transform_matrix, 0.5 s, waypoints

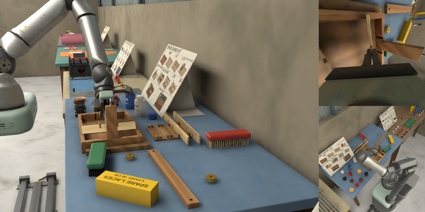R 405 -259 49, 0 -71 -71, 0 -71 71, 4. Base. Camera 289 -1325 441, 25 93 -28, 96 -26 0
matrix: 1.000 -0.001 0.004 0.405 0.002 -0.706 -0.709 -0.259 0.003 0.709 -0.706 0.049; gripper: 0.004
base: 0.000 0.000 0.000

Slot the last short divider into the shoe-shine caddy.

matrix: 1.000 0.000 0.003 0.404 0.002 -0.818 -0.575 -0.255 0.002 0.575 -0.818 0.052; gripper: 0.000
